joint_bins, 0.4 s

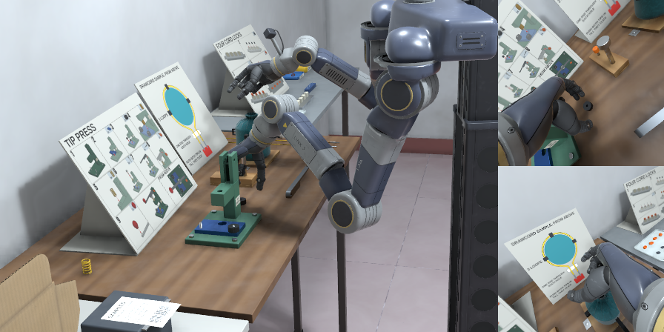R joints 93 47 -68 120 32 -69 87, 492 -410 210, 71 33 -62, 42 -91 0, 48, tips 15 4 124, 15 90 125, 7 44 74, -10 40 66, -22 39 59. L joints -28 26 -15 100 -4 -90 16, 440 -75 56, 0 0 -100, -90 44 1, 53, tips 15 -13 125, 23 -81 126, 7 -81 126, -10 -40 66, -22 -39 59. Torso joints 534. Base. Camera 257 1651 714, 10 -94 -33, -99 -8 -6

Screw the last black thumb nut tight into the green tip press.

128 128 128 128 128 128 128 127 128 128 128 128 128 128 128 128 128 128 128 128 128 128 128 129 135 130 115 131 135 126 143 128 128 128 128 128 128 128 128 128 128 128 128 128 128 128 128 128 128 128
